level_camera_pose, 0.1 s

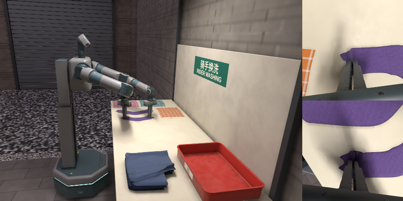R -233 760 1935, 0 100 0, 92 0 -39, 5. L 14 760 1974, 0 100 0, -83 0 -56, 5. Base. Camera 775, 1 29 96, 100 -4 0
R442690734500600500592500461005 L504690743500600500417500444005 B500500500

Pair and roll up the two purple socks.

R442686734500600500592500461003 L503686744500600500417500444007
